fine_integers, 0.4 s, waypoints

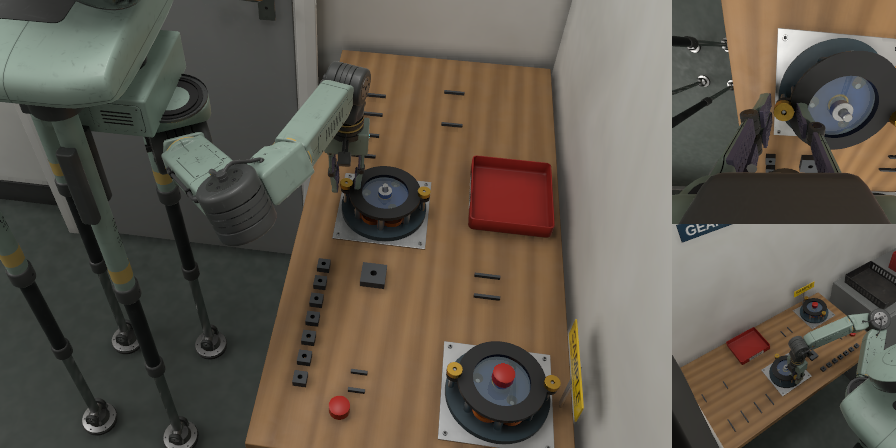R 535 70 81, 0 0 -100, 100 6 0, 32. Base. Camera 666 -957 1140, -10 65 -76, 99 15 0
53507,6997,8084,21478,22883,51,3183,0,0,0

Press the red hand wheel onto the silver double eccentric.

53592,6165,10389,21124,23209,55,3186,-12,-21,-2
